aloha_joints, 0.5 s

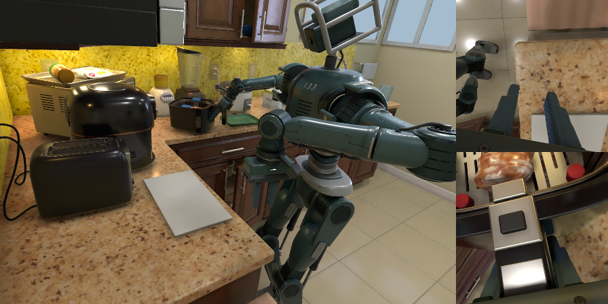R joints 99 118 -110 121 -119 55 -143, 323 -553 92, 49 -22 -85, -42 -91 -1, 36. L joints 125 81 -124 126 -86 87 -40, 344 341 149, 0 1 -100, 99 11 0, 31. Torso joints 481. Base. Camera 577 883 549, -21 -88 -42, -98 20 8
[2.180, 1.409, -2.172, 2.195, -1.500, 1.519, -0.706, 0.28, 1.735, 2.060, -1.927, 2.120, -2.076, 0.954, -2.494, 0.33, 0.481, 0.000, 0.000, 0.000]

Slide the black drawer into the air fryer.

[2.178, 1.419, -2.175, 2.196, -1.506, 1.517, -0.714, 0.28, 1.738, 2.107, -1.911, 2.195, -2.118, 0.890, -2.518, 0.23, 0.482, 0.000, 0.000, 0.000]
